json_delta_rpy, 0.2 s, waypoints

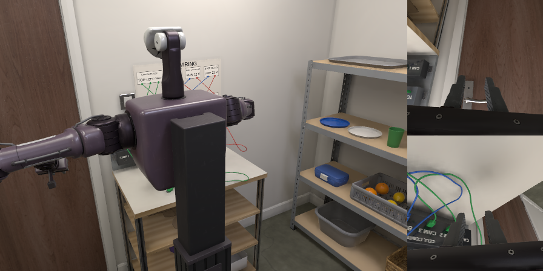R 503 -90 152, 40 35 -85, -67 74 0, 31. L 484 368 210, 74 -18 -65, 23 97 -1, 31. Base. Camera -783 367 792, 81 -46 -36, -50 -87 -2

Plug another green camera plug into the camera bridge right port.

{"right": {"position": {"x": -11.0, "y": -5.9, "z": -8.3}, "rotation": {"roll": 0.0, "pitch": 0.3, "yaw": 9.5}}, "left": {"position": {"x": 0.3, "y": 0.2, "z": 0.1}, "rotation": {"roll": 0.1, "pitch": 0.0, "yaw": 0.0}}, "base": {"forward": 0.1, "left": 0.0, "turn_left": 0.0}}
